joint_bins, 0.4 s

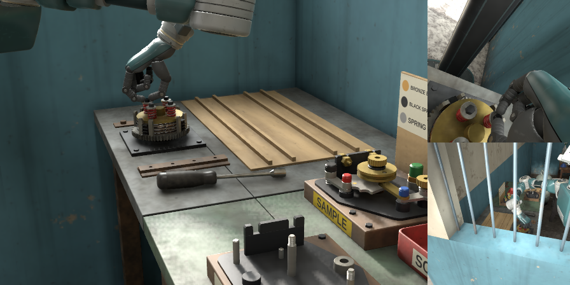R joints 78 48 -93 120 113 -78 -84, 312 -70 75, 0 -1 -100, -88 48 -1, 0, tips 18 36 106, 19 57 108, 6 44 66, -10 40 59, -21 40 53. Torso joints 669. Base. Camera -208 -1208 411, 49 81 -33, 85 -52 -3

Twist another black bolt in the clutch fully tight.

123 164 127 154 104 188 210 1 128 128 128 128 128 128 128 129 126 127 129 126 128 129 127 128 128 128 128
